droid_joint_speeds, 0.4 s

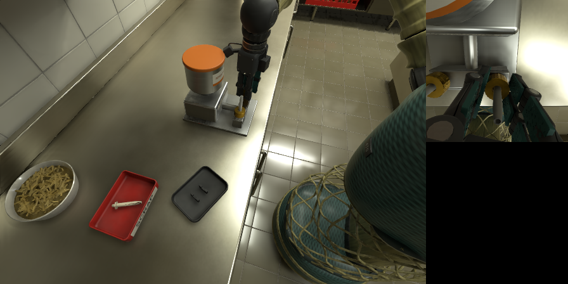R joints 133 33 60 119 120 72 -97, 591 -52 86, 0 0 -100, -20 -98 0, 31. Torso joints 455. Camera 483 461 536, 24 -51 -83, -92 -39 -2

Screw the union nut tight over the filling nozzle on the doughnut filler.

[0.27, -0.15, -0.34, 0.00, 0.24, -0.27, 1.88, 0.80, -0.001]
